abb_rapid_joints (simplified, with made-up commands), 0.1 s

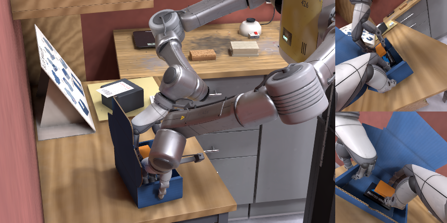R joints 67 23 -85 102 29 -81 94, 613 76 85, -1 -1 -100, 99 10 -1, 31, tips 15 27 134, 25 73 136, 6 74 135, -11 74 131. L joints 72 58 -95 96 120 -33 -57, 611 207 36, 0 0 -100, -8 100 0, 4, tips 17 -42 133, 25 -62 135, 7 -62 134, -11 -62 131. Torso joints 863. Base. Camera 896 1332 911, -23 -85 -47, -96 27 -1
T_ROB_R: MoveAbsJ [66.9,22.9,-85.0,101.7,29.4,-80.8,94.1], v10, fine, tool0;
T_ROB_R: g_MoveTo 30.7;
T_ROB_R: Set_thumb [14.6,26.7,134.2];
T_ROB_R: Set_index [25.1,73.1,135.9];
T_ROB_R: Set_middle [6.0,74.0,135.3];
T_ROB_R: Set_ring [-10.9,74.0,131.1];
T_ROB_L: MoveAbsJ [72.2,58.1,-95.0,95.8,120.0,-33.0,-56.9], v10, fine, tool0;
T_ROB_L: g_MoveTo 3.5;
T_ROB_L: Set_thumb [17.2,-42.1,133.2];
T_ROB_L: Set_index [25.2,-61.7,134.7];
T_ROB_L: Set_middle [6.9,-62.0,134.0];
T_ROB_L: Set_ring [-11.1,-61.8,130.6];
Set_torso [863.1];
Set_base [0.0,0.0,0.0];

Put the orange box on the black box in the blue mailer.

T_ROB_R: MoveAbsJ [64.7,21.5,-86.7,98.3,26.3,-77.9,95.0], v200, fine, tool0;
T_ROB_R: g_MoveTo 15.9;
T_ROB_R: Set_thumb [15.1,50.7,127.2];
T_ROB_R: Set_index [23.2,59.2,132.4];
T_ROB_R: Set_middle [5.8,69.0,133.9];
T_ROB_R: Set_ring [-10.7,70.8,130.2];
T_ROB_L: MoveAbsJ [72.1,58.1,-95.1,95.7,120.0,-33.0,-57.0], v10, fine, tool0;
T_ROB_L: g_MoveTo 0.0;
T_ROB_L: Set_thumb [10.2,-70.9,120.1];
T_ROB_L: Set_index [22.2,-46.0,128.6];
T_ROB_L: Set_middle [6.0,-54.4,130.5];
T_ROB_L: Set_ring [-11.0,-56.7,128.9];
Set_base [0.2,0.1,0.0];
